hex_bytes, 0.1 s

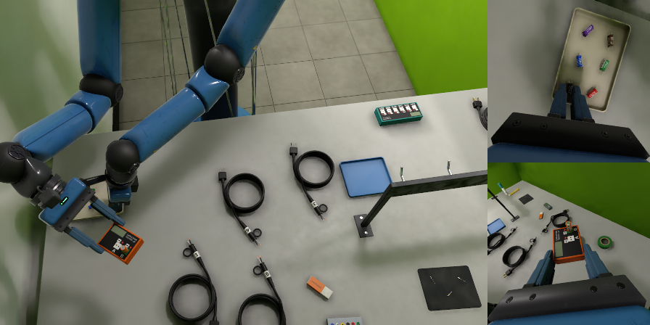R -266 762 258, 70 59 -41, -51 1 -86, 54. L -336 971 417, -33 94 -9, -25 0 97, 14. Base. Camera 991, 1 87 49, 100 -1 0

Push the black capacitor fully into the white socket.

800800800800800800866800800800800800800FFB800800800
